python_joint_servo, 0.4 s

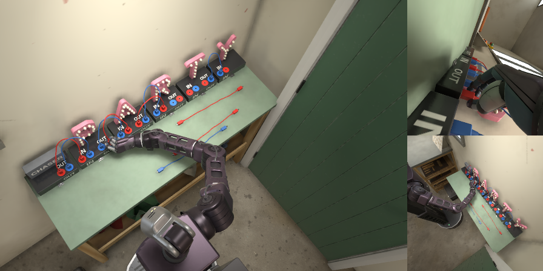R joints 39 38 -61 72 -21 29 -1, 590 -86 913, 88 34 -32, -30 94 18, 9, tips 9 28 104, 21 50 107, 4 49 106, -8 36 47, -18 35 43. Torso joints 743. Base. Camera -17 92 2285, 26 -34 -90, -62 -78 11
arm.servo_j([0.674, 0.668, -1.062, 1.255, -0.363, 0.515, -0.019])
arm.gripper.move(0.009)
arm.move_thumb(0.009, 0.028, 0.104)
arm.move_index(0.021, 0.050, 0.107)
arm.move_middle(0.004, 0.049, 0.106)
arm.move_ring(-0.008, 0.036, 0.047)
arm.move_little(-0.018, 0.035, 0.043)
torso.move(0.743)
base.move(0.000, 0.000, 0.000)

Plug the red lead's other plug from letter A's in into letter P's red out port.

arm.servo_j([0.591, 0.828, -1.043, 1.506, -0.341, 0.349, 0.023])
arm.gripper.move(0.023)
arm.move_thumb(0.011, 0.022, 0.104)
arm.move_index(0.020, 0.057, 0.106)
arm.move_middle(0.004, 0.058, 0.105)
arm.move_ring(-0.008, 0.035, 0.051)
arm.move_little(-0.018, 0.034, 0.046)
